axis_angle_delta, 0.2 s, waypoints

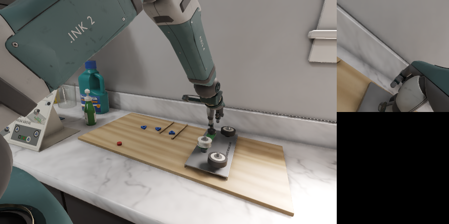R 750 11 75, 20 0 -98, 98 -1 20, 25, tips 17 20 125, 15 76 125, 6 43 74. Base. Camera 83 -232 362, 76 55 -34, 59 -80 3

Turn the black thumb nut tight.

position: -2.2 -2.6 -0.1; rotation: 0.09 -0.07 0.99 0.8; gripper: 2.7; thumb: -0.3 -0.3 0.0; index: 0.0 0.0 0.0; middle: 0.0 0.0 -0.1
base: 0.0 0.0 0.0
